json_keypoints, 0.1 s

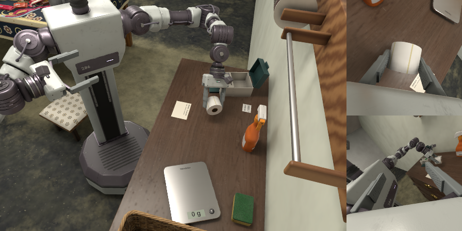R 335 -79 379, -23 97 -7, 93 20 -31, 104. L 457 380 74, 46 -33 -82, -32 -93 19, 67. Camera 998 -145 864, -56 33 -76, 49 87 2
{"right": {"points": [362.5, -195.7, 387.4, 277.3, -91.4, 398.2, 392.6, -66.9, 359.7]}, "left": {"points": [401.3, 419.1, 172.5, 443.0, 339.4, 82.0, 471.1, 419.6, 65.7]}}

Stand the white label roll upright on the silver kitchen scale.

{"right": {"points": [362.6, -195.5, 387.5, 277.4, -91.3, 398.3, 392.7, -66.7, 359.9]}, "left": {"points": [416.8, 406.6, 175.1, 462.0, 325.8, 88.8, 479.0, 401.0, 65.0]}}
